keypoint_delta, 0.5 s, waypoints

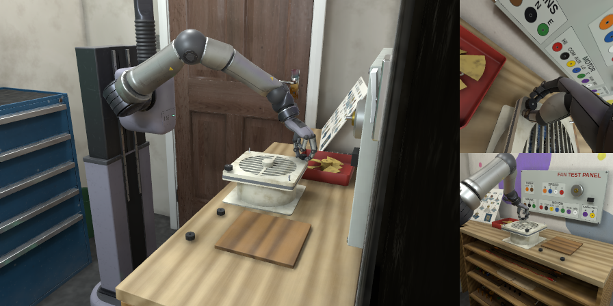R 221 356 1005, 0 100 -1, 69 0 -72, 25, tips 13 21 104, 20 58 105, 6 58 105, -9 36 47. Base. Camera 463, 0 33 94, 100 0 0

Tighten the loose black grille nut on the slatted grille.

R498500501484500459519500542t499499500i500501500m500500500r500498507 B500500500
